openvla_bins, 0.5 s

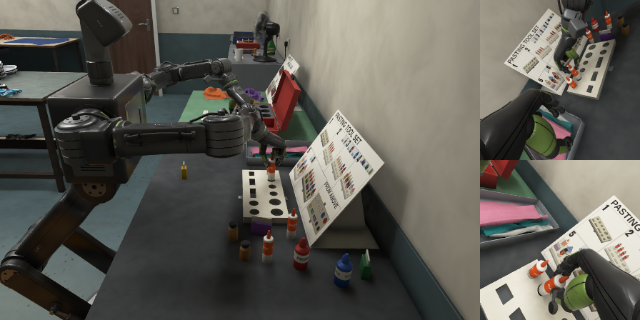R 109 10 1168, 3 89 46, 90 -23 37, 18, tips 15 32 124, 23 66 125, 6 64 125, -10 43 56, -22 42 51. L 1 -145 1309, -1 90 44, -79 -28 55, 43, tips 15 -17 124, 23 -76 126, 7 -76 126, -10 -40 66, -21 -39 60. Base. Camera 620, 2 -90 -44

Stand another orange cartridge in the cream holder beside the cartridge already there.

128 132 130 128 128 128 6 128 128 128 128 128 128 128 128 128 128 128 128 128 128 128 128 128 128 128 128 128 116 128 128 128 128 128 128 128 128 128 128 128 128 128 128 128 128 128 128
